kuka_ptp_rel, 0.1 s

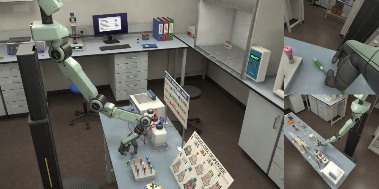R joints 31 28 52 -24 -112 166, 418 -333 31, -7 -27 -96, -97 25 0, 12, tips 22 34 129, 23 78 130, 8 53 90, -13 49 80. Torso joints 825. Base. Camera 87 -1668 1208, 27 84 -46, 95 -30 1

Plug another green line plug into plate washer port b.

PTP_REL {A1 0.09, A2 0.06, A3 -0.25, A4 -0.02, A5 0.22, A6 0.00}
